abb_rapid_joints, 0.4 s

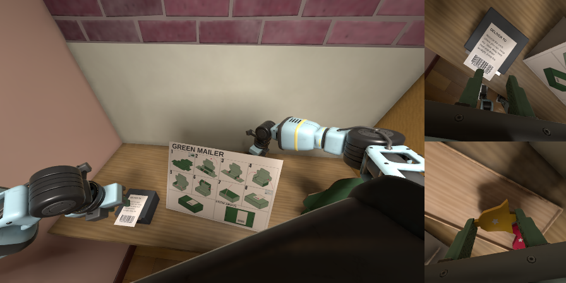R joints 85 51 -96 76 84 -65 -1, 522 -390 54, 6 3 -100, 46 -89 0, 58. L joints 76 52 -72 130 61 -89 75, 393 193 188, 28 -7 -96, 0 -100 7, 36. Torso joints 501. Base. Camera 116 -26 633, 71 -23 -67, -30 -95 0
T_ROB_R: MoveAbsJ [85.0,51.5,-96.1,75.8,84.2,-65.0,-1.2], vmax, fine, tool0;
T_ROB_R: g_MoveTo 58.3;
T_ROB_L: MoveAbsJ [75.9,51.8,-72.3,130.4,61.5,-89.4,74.8], vmax, fine, tool0;
T_ROB_L: g_MoveTo 35.8;
Set_torso [501.0];
Set_base [0.0,0.0,0.0];

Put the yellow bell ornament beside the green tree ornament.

T_ROB_R: MoveAbsJ [96.0,61.8,-93.0,90.3,87.0,-77.9,1.3], vmax, fine, tool0;
T_ROB_R: g_MoveTo 55.6;
T_ROB_L: MoveAbsJ [75.6,51.8,-72.5,130.2,61.3,-89.2,74.8], vmax, fine, tool0;
Set_torso [502.1];
Set_base [-0.1,0.0,0.0];
